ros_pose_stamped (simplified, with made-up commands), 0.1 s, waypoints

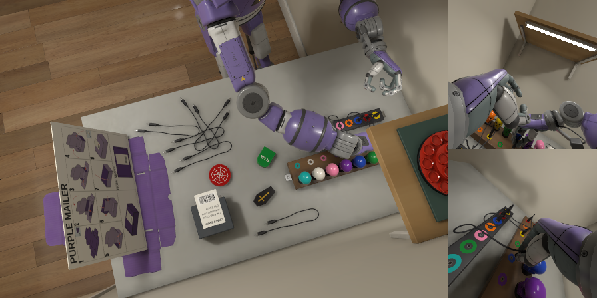R 614 -1 70, 10 4 -99, 29 95 7, 0, tips 15 36 124, 16 56 125, 7 44 63, -10 42 56. L 525 79 251, 49 -82 -30, -85 -37 -38, 10, tips 18 -29 106, 18 -65 108, 7 -44 74, -10 -40 66. Base. Camera 560 -536 1181, -18 14 -97, 59 81 1
right_pose: {position: {x: 0.6140, y: -0.0007, z: 0.0704}, orientation: {x: 0.148, y: 0.987, z: 0.027, w: 0.049}}
right_gripper: {position: 0.0000}
right_thumb: {thumb_x: 0.0148, thumb_y: 0.0364, thumb_z: 0.1241}
right_index: {index_x: 0.0161, index_y: 0.0562, index_z: 0.1251}
right_middle: {middle_x: 0.0067, middle_y: 0.0445, middle_z: 0.0629}
right_ring: {ring_x: -0.0099, ring_y: 0.0422, ring_z: 0.0562}
left_pose: {position: {x: 0.5246, y: 0.0789, z: 0.2506}, orientation: {x: 0.607, y: -0.532, z: 0.563, w: 0.179}}
left_gripper: {position: 0.0104}
left_thumb: {thumb_x: 0.0176, thumb_y: -0.0289, thumb_z: 0.1064}
left_index: {index_x: 0.0179, index_y: -0.0651, index_z: 0.1081}
left_middle: {middle_x: 0.0066, middle_y: -0.0436, middle_z: 0.0737}
left_ring: {ring_x: -0.0098, ring_y: -0.0402, ring_z: 0.0658}
base: {forward: 0.0000, left: 0.0000, turn_left: 0.000}

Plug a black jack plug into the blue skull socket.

right_pose: {position: {x: 0.6150, y: 0.0006, z: 0.0625}, orientation: {x: 0.147, y: 0.988, z: 0.010, w: 0.040}}
right_gripper: {position: 0.0003}
right_thumb: {thumb_x: 0.0169, thumb_y: 0.0530, thumb_z: 0.1182}
right_index: {index_x: 0.0190, index_y: 0.0399, index_z: 0.1183}
right_middle: {middle_x: 0.0066, middle_y: 0.0444, middle_z: 0.0636}
right_ring: {ring_x: -0.0099, ring_y: 0.0413, ring_z: 0.0568}
left_pose: {position: {x: 0.5246, y: 0.0790, z: 0.2507}, orientation: {x: 0.607, y: -0.532, z: 0.563, w: 0.179}}
left_gripper: {position: 0.0113}
left_thumb: {thumb_x: 0.0176, thumb_y: -0.0287, thumb_z: 0.1068}
left_index: {index_x: 0.0187, index_y: -0.0653, index_z: 0.1081}
left_middle: {middle_x: 0.0066, middle_y: -0.0437, middle_z: 0.0736}
left_ring: {ring_x: -0.0099, ring_y: -0.0406, ring_z: 0.0650}
base: {forward: 0.0004, left: 0.0003, turn_left: 0.001}
